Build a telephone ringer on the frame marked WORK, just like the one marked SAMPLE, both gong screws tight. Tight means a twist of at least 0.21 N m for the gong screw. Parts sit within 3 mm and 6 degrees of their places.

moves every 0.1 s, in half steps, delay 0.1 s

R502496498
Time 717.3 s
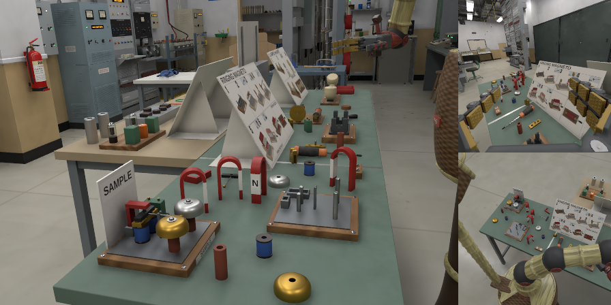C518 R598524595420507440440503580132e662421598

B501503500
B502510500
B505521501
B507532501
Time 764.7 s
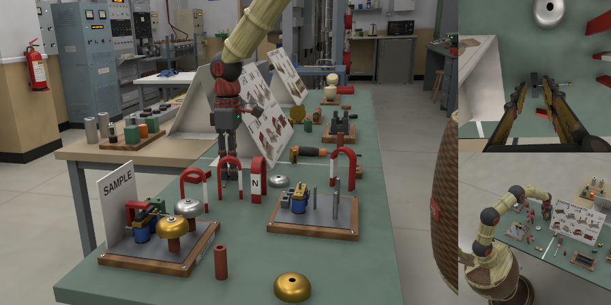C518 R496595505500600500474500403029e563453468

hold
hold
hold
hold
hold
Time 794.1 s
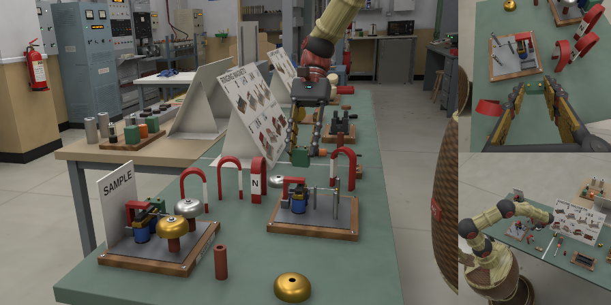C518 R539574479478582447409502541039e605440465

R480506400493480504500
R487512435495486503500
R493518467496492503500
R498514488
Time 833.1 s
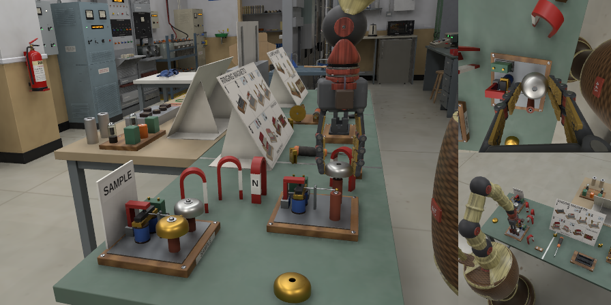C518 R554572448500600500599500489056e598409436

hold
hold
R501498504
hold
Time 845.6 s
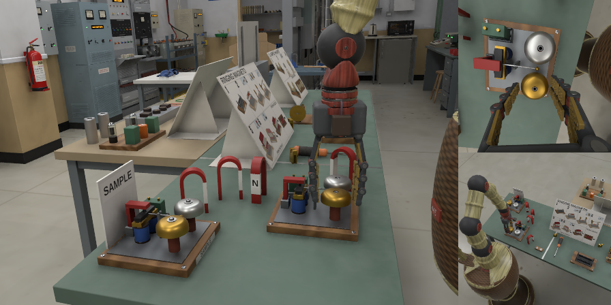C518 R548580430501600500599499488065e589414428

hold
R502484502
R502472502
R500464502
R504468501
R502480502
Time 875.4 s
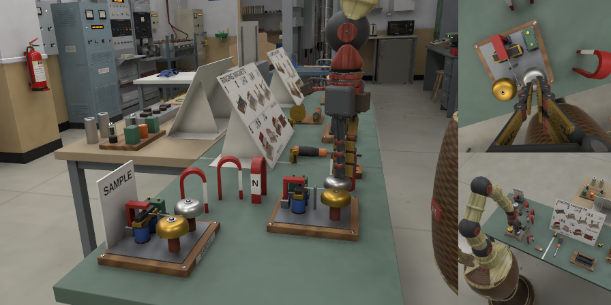C518 R555575447500600500555500583007e596410436

R496498499500616502500
R496498499500618502500
R494498501498618500500
R495498503498618500500
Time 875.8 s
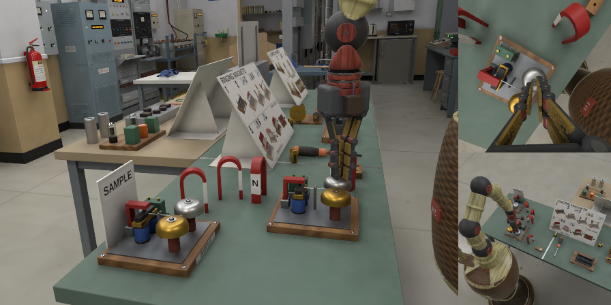C518 R554575446500600501599500516007e596410436

R495498503498620500500
R497498505500618502500
R497498507500618502500
R499498506500618500500
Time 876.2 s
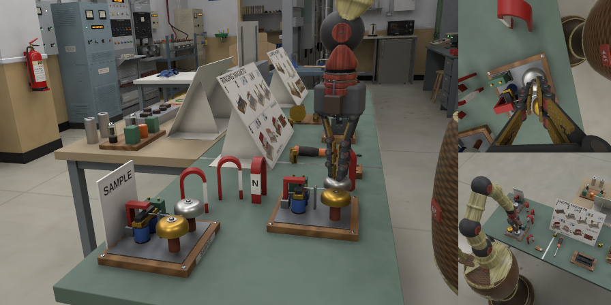C518 R552575447500600500579500438007e595410436

R500498508500620500500
R502498508500620500500
R504498507500618500500
R504498507500618500500
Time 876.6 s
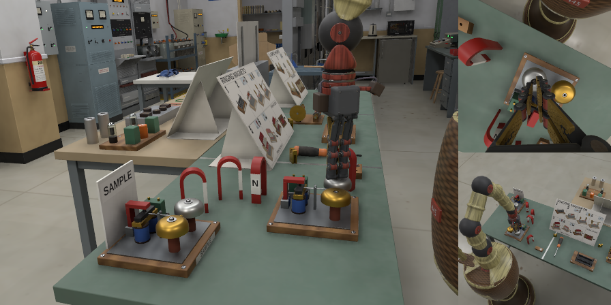C518 R552575448500600500518500402007e595410437

R505498507500618500500
R507498507500618500500
R507498507500618500500
R509498504500620500500
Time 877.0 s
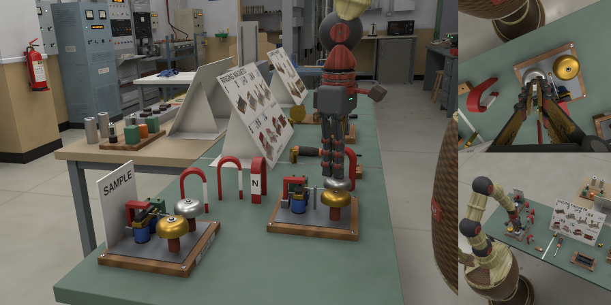C518 R552575449500600500441500419007e595410438

R509498502500620500500
R511498502500618500500
R510498500500618500500
R510498498498618500500
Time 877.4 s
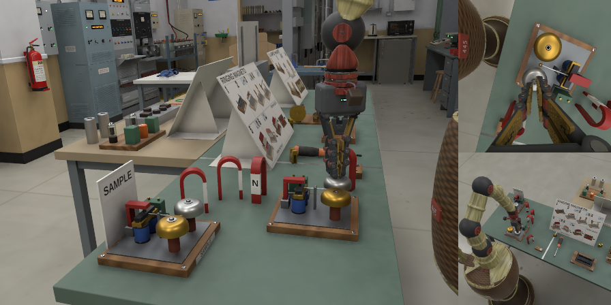C518 R554575450500600500400500498007e596410438

R509498496498618500500
R507498496498620500500
R507498495500620498500
R505498495500616498500
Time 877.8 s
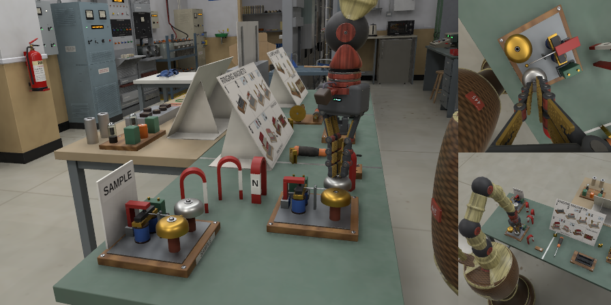C518 R555575449499600500431500572007e596410438

R505496495500600500500
R503496495498578500500
R502496498498546500500
R502496500
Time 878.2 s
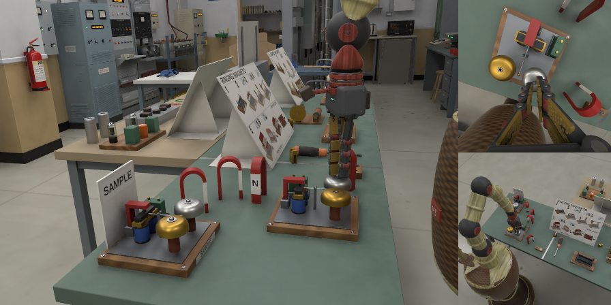C518 R555575448500600500493500600007e596410437

hold
hold
R502496502500500500510
R502496502500500500506
hold
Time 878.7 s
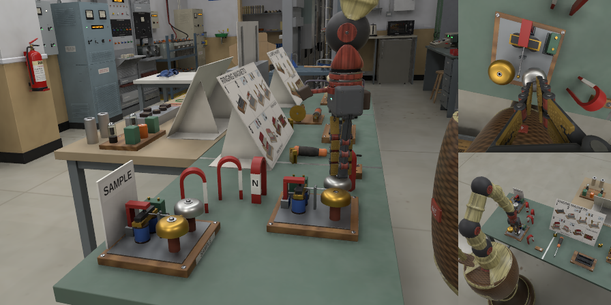C518 R555575448500600500501500600007e596410437

hold
hold
hold
R502496500
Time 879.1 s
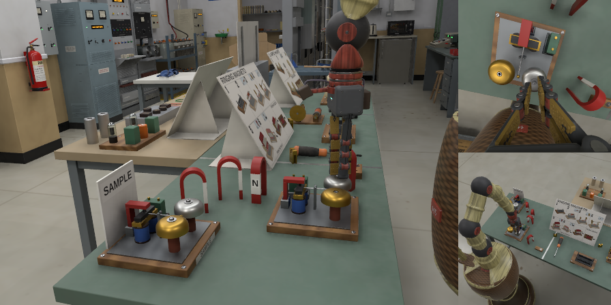C518 R555575448500600500501500600014e596410437

R502492500
R502488502500486500500
R503490504500460500500
R501494506500428502500
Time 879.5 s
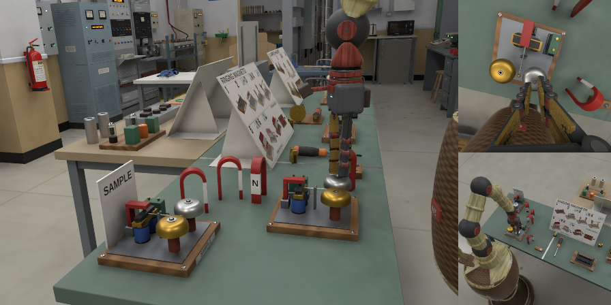C518 R555574448500600500495500600014e597409437

R499496506500402502500
R499496506500388500500
R497498507500382500500
R497498507500382500500
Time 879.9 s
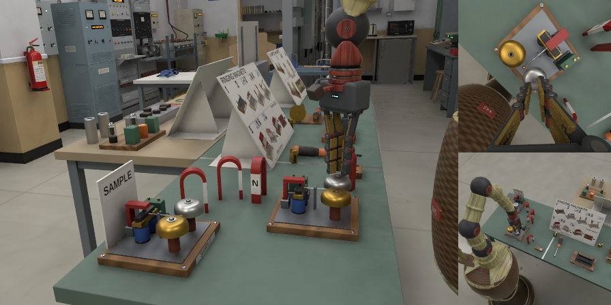C518 R555573449500600500434500575014e598409437

R495498505500382500500
R495496503500382500500
R494498501500380500500
R496498499500380500500
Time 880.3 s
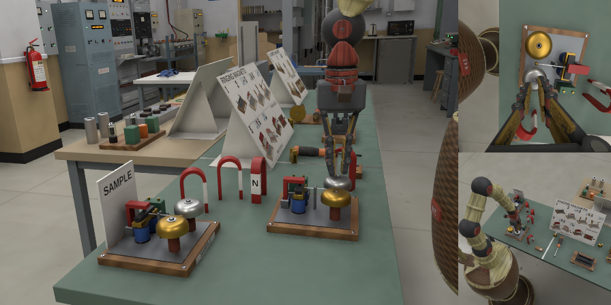C518 R554573450500600500400500503014e597409438

R498498498500382500500
R497496496500382500500
R497496496500382500500
R497498496500382500500
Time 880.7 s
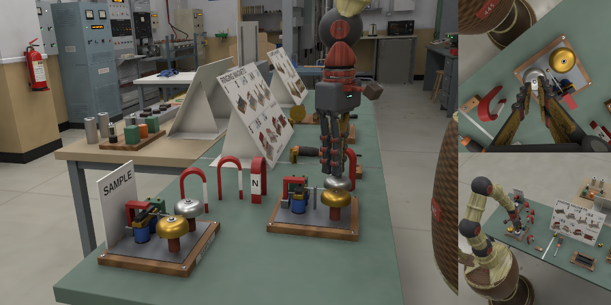C518 R552573449500600500430500428014e596410437

R499498494500382500500
R501498494500380500500
R503496493500380502500
R505496493500382502500
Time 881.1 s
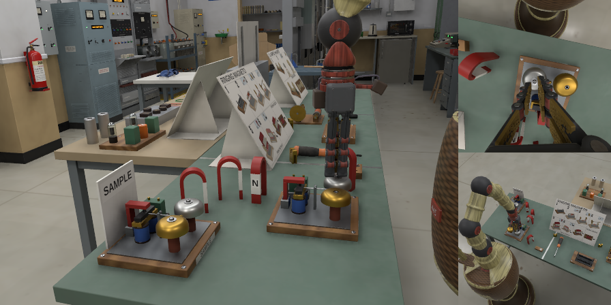C518 R552573448500600500505500400014e596410437

R507498495500382500500
R507498495500382500500
R505498497500382500500
R508496498500382500500
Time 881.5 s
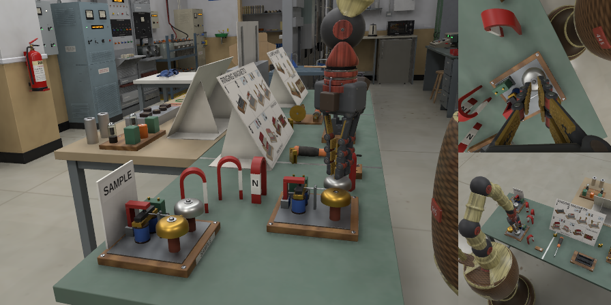C518 R553573446500600500576500435014e596410436

R508496500500380500500
R510496500500382500500
R508498500500382500500
R509498502500382500500
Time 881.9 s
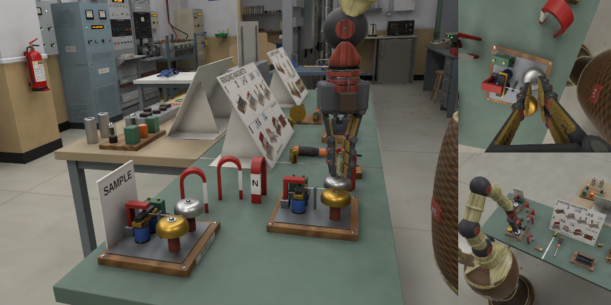C518 R554573446500600500599500512014e597409436

R507498505500380500500
R507498507500390502500
R507500505500408502500
R505502503500438500500
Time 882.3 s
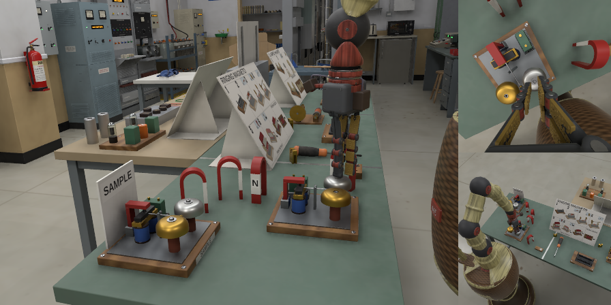C518 R555574447500600500562500578014e598409436

R502504502500470500500
R502504502
R502502502500500500500
hold
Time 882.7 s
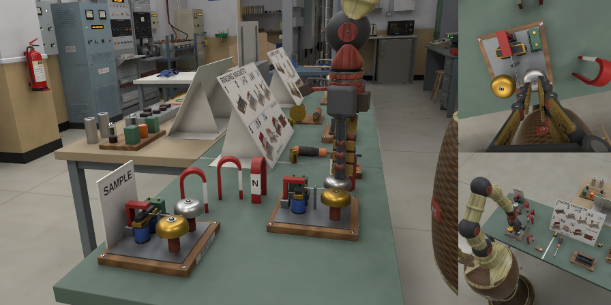C518 R555575447500600500545500589014e597410436

hold
R502498502500500500493
R502498502500500500486
hold
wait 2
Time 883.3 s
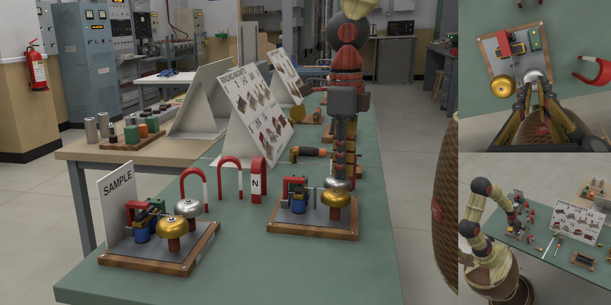C518 R555575447500600500545500589009e597410437

hold
hold
hold
R502498500500504500500
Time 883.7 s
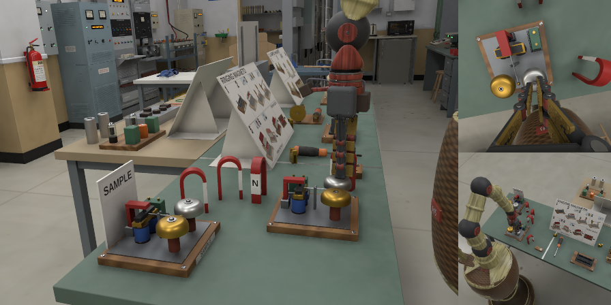C518 R555575447500600500545500589008e597410437

R502498500500528500500
R500498498500556500500
R499498496500586500500
R497498496500606502500
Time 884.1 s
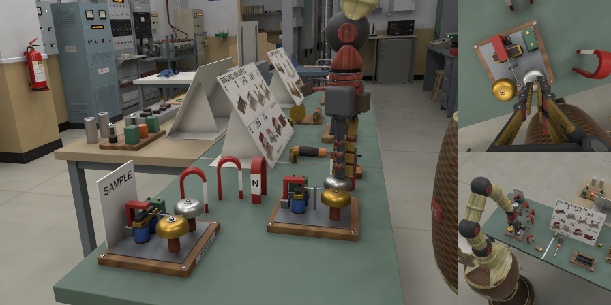C518 R555575447500600500560500580008e596410436

R496498499498616502500
R496498499498618502500
R494498501498618500500
R494498501500618500500
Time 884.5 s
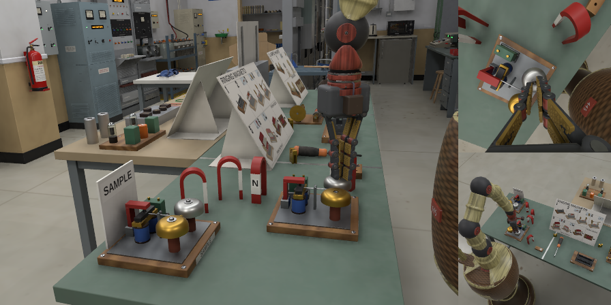C518 R554575446500600500599500516008e596410436

R495498503500620500500
R497498505500620500500
R497498507498618502500
R499498506500618502500
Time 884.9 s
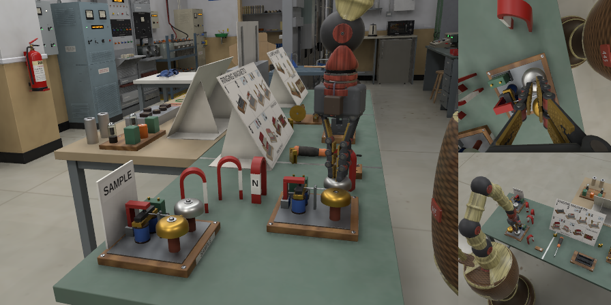C518 R552575447500600500579500438008e595411436

R500498508500618500500
R502498508500618500500
R504498507500620500500
R504498507500620500500
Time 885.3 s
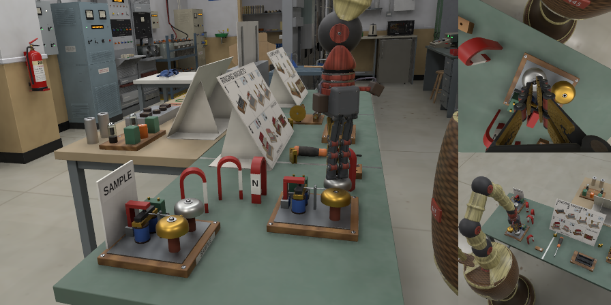C518 R552575448500600500509500400008e595411437

R505498507500618500500
R507498507500618500500
R507498507500618500500
R509498504500618500500
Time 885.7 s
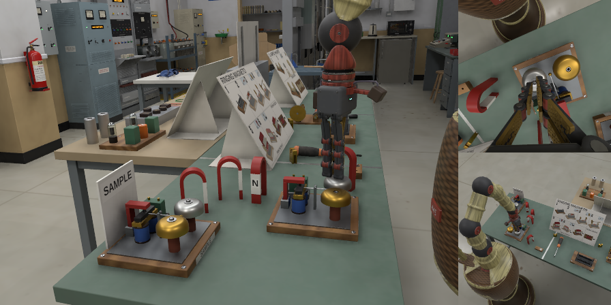C518 R552575449500600500433500426008e595411438

R509498502500618500500
R511498502500620500500
R510498500500620500500
R510498498500618500500
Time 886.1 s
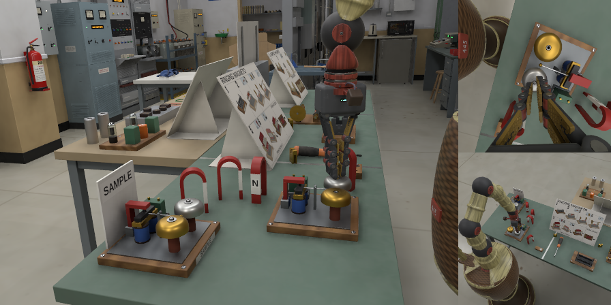C518 R553575450500600500401500488008e596411438

R509498496500618500500
R507498496500618500500
R507498495498618500500
R505498495498616500500
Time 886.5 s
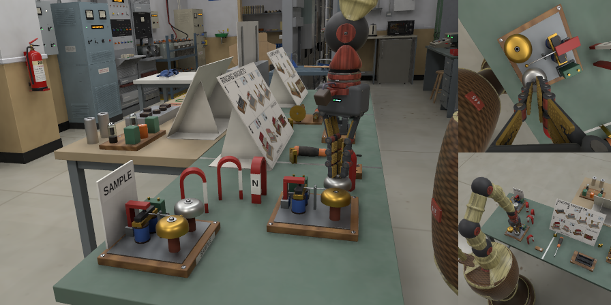C518 R555575449500600500431499572008e596410437

R505496495498602500500
R503496495500580500500
R502496498500546500500
R502496500
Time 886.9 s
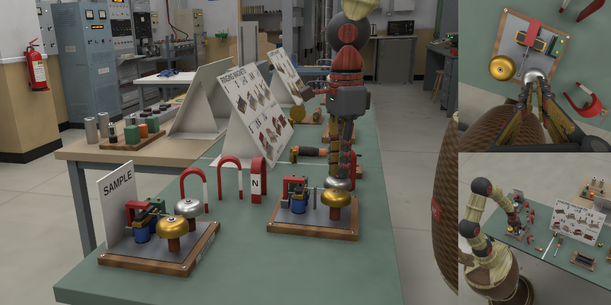C518 R555575448500600500493500600008e597410437

hold
hold
R502496502500500500510
R502496502500500500506
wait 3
